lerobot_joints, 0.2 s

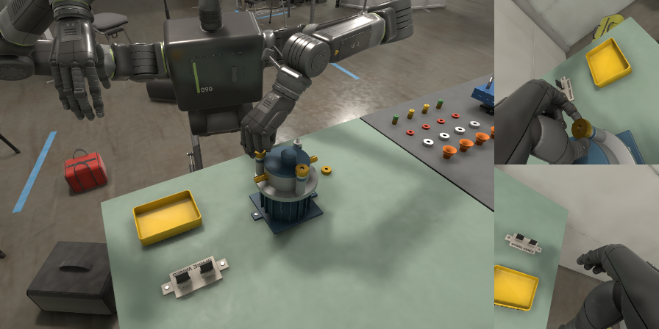R joints 135 58 -76 111 -86 102 -127, 435 -249 1129, 0 0 -100, 100 0 0, 96, tips 15 -12 123, 21 106 124, 4 106 125, -13 107 122, -28 104 102. L joints -51 141 77 105 115 -53 -5, 481 54 977, 0 0 -100, -40 92 0, 12, tips 14 -28 124, 16 -66 125, 7 -44 71, -10 -40 63, -21 -39 57. Torso joints 173. Base. Camera 1037 -51 1417, -76 10 -65, 17 98 -5
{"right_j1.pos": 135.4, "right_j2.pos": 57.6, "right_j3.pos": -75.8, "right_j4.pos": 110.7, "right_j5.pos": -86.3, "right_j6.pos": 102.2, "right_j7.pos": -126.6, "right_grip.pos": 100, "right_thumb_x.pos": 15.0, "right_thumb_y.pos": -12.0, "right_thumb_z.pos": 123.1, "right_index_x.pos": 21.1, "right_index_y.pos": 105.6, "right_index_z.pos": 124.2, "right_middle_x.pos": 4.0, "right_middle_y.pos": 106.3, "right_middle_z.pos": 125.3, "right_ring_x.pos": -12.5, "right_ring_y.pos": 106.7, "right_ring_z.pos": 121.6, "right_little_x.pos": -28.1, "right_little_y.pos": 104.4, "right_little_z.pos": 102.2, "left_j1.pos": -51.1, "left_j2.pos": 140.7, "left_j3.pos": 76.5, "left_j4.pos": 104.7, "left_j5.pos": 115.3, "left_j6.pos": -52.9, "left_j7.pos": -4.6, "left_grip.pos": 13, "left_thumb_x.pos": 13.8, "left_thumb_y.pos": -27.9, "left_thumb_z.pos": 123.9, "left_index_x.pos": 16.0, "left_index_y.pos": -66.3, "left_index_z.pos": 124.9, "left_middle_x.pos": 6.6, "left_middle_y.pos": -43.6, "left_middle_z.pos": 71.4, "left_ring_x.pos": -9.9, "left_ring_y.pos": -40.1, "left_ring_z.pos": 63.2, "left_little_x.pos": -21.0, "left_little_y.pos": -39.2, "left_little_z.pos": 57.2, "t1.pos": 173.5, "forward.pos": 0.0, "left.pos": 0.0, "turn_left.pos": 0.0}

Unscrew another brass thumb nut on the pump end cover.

{"right_j1.pos": 135.3, "right_j2.pos": 57.6, "right_j3.pos": -75.9, "right_j4.pos": 110.8, "right_j5.pos": -86.4, "right_j6.pos": 102.1, "right_j7.pos": -126.6, "right_grip.pos": 100, "right_thumb_x.pos": 14.9, "right_thumb_y.pos": -12.0, "right_thumb_z.pos": 123.1, "right_index_x.pos": 21.1, "right_index_y.pos": 105.6, "right_index_z.pos": 124.3, "right_middle_x.pos": 3.9, "right_middle_y.pos": 106.3, "right_middle_z.pos": 125.3, "right_ring_x.pos": -12.6, "right_ring_y.pos": 106.7, "right_ring_z.pos": 121.6, "right_little_x.pos": -28.2, "right_little_y.pos": 104.3, "right_little_z.pos": 102.2, "left_j1.pos": -40.9, "left_j2.pos": 143.3, "left_j3.pos": 67.0, "left_j4.pos": 112.1, "left_j5.pos": 100.4, "left_j6.pos": -48.5, "left_j7.pos": 32.4, "left_grip.pos": 0, "left_thumb_x.pos": 17.0, "left_thumb_y.pos": -39.1, "left_thumb_z.pos": 121.2, "left_index_x.pos": 16.7, "left_index_y.pos": -57.0, "left_index_z.pos": 121.9, "left_middle_x.pos": 6.6, "left_middle_y.pos": -43.6, "left_middle_z.pos": 68.4, "left_ring_x.pos": -9.9, "left_ring_y.pos": -40.2, "left_ring_z.pos": 61.1, "left_little_x.pos": -20.0, "left_little_y.pos": -39.2, "left_little_z.pos": 56.0, "t1.pos": 173.8, "forward.pos": 0.0, "left.pos": 0.0, "turn_left.pos": 0.0}
